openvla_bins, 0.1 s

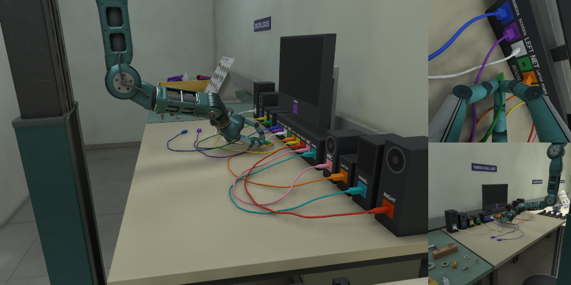R 159 -8 1086, 86 38 34, 44 -23 -87, 2, tips 0 -11 153, 7 4 153, -7 4 152. Base. Camera 1210, -3 -95 -30

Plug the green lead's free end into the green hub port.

128 125 127 128 128 128 0 128 128 128 128 128 128 128 128 128 128 128 128
